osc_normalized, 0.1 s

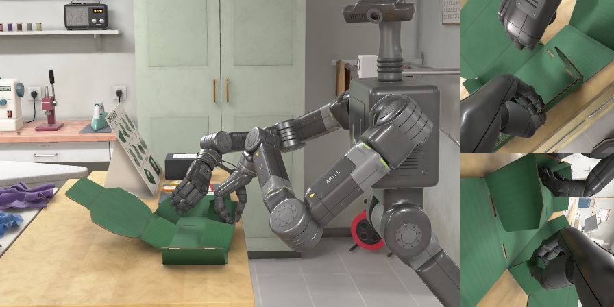R 540 -137 58, 69 11 -71, -22 97 -7, 0, tips 15 43 123, 21 56 125, 4 54 124, -12 52 121, -28 54 110. L 393 -47 50, -13 0 -99, -98 16 13, 0, tips 17 -41 123, 23 -56 125, 5 -55 123, -12 -53 121, -28 -55 109. Base. Camera 436 1831 581, -2 -98 -19, -100 2 -1

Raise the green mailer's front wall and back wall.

[-0.023, -0.001, -0.023, 0.004, 0.003, 0.006, 1.00, 0.000, 0.000, 0.000, 0.001, 0.012, 0.004, -0.002, 0.009, 0.003, -0.005, 0.007, 0.004, 0.000, 0.000, 0.000, 0.025, 0.001, 0.006, -0.004, 0.073, 0.000, 1.00, -0.002, 0.006, 0.004, 0.000, -0.007, 0.004, 0.000, 0.000, 0.000, 0.000, 0.000, 0.000, 0.000, 0.000, 0.000, 0.000, 0.000, 0.000]
